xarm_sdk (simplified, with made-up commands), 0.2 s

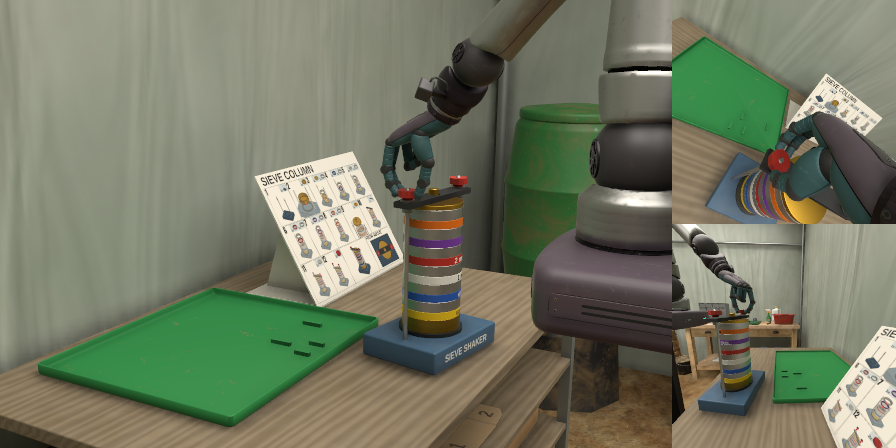R 439 -141 303, 0 1 -100, 98 -17 0, 23, tips 14 27 124, 23 65 125, 6 64 125, -10 42 56, -22 40 52. Base. Camera -113 1058 551, 48 -84 -23, -87 -50 0
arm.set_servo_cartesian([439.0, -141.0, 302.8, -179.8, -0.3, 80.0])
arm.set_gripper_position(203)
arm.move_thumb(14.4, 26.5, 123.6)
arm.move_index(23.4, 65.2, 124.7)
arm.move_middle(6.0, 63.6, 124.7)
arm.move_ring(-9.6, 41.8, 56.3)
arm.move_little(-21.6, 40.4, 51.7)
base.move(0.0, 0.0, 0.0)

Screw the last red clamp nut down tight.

arm.set_servo_cartesian([438.3, -138.9, 303.3, -179.8, 0.0, 69.5])
arm.set_gripper_position(71)
arm.move_thumb(17.6, 40.9, 119.7)
arm.move_index(22.4, 58.3, 123.0)
arm.move_middle(5.8, 56.6, 122.1)
arm.move_ring(-10.6, 42.7, 55.5)
arm.move_little(-21.3, 40.8, 51.4)
base.move(-0.1, 0.1, 0.0)
